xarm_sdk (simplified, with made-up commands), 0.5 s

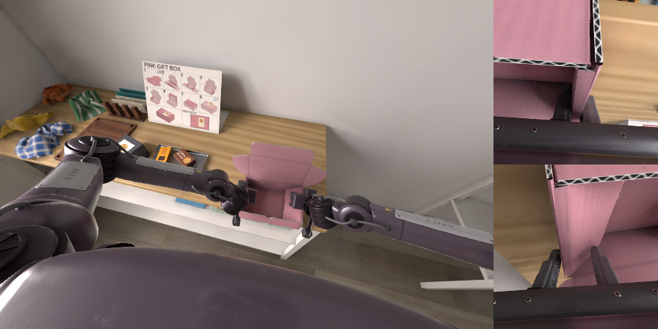R 453 -119 921, 58 17 -79, -11 99 13, 40. L 452 93 898, 61 0 -79, 1 100 1, 9. Base. Head 12 55. Camera 122 14 1555, 56 12 -82, 21 -98 0
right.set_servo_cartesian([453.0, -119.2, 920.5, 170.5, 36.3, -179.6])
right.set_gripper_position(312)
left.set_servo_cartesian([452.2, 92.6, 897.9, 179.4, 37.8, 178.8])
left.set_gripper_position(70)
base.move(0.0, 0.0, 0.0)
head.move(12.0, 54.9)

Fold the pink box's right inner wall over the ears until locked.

right.set_servo_cartesian([454.2, -119.1, 903.4, 190.4, 35.9, -179.1])
right.set_gripper_position(373)
left.set_servo_cartesian([449.6, 93.1, 887.3, 178.9, 37.9, 177.2])
left.set_gripper_position(1)
